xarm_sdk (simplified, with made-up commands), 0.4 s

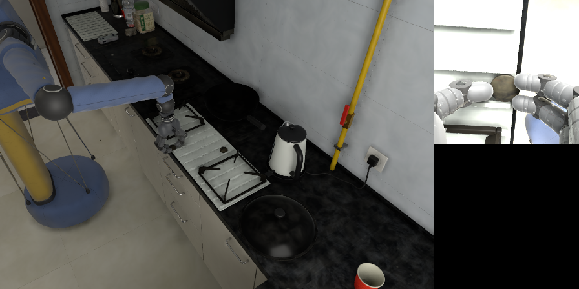R 577 -724 6, 1 0 -100, -100 -8 -1, 24, tips 0 -28 158, 15 18 160, -15 18 160. Base. Camera 208 -1867 1114, 35 65 -68, 88 -48 -1
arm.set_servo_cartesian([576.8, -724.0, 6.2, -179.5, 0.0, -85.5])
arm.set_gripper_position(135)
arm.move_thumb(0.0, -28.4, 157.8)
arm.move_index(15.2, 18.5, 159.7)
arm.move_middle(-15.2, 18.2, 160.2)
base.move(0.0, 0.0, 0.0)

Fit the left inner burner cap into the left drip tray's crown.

arm.set_servo_cartesian([577.2, -725.0, 17.2, -179.8, 0.1, -85.6])
arm.set_gripper_position(52)
arm.move_thumb(0.0, -23.4, 157.1)
arm.move_index(15.2, 12.5, 158.3)
arm.move_middle(-15.2, 12.3, 158.4)
